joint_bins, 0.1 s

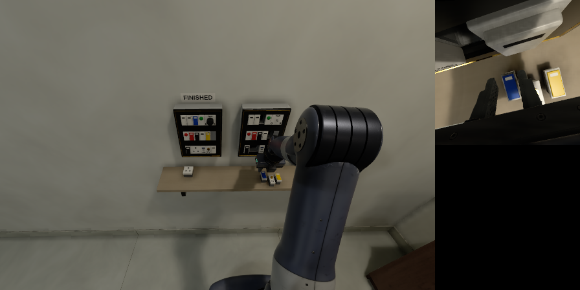R joints 10 34 93 7 33 -15, 562 -76 861, 35 0 -94, 0 -100 0, 31. Torso joints 423. Base. Camera 26 152 1459, 77 -1 -64, -2 -100 0

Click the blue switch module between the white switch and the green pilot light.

128 130 129 128 125 128 72 128 128 128 128
